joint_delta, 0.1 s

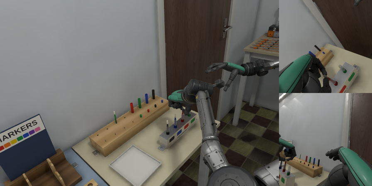R joints 29 69 -51 112 -151 -18 -119, 489 -127 141, 31 79 -53, 69 19 70, 96, tips 15 -12 123, 21 106 124, 4 106 125, -13 107 122, -28 104 102. L joints 41 52 -44 119 41 -63 32, 507 136 101, 12 -7 -99, -92 37 -14, 0, tips 17 -34 106, 19 -54 108, 6 -44 71, -10 -40 64, -21 -40 58. Torso joints 271. Base. Camera 114 709 610, 64 -57 -51, -70 -70 -10

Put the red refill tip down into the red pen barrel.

Rt500500500i500500500r500500500 L521501512510523473497504t500502500i499497500m500500500r500500500l500500500 B500500500
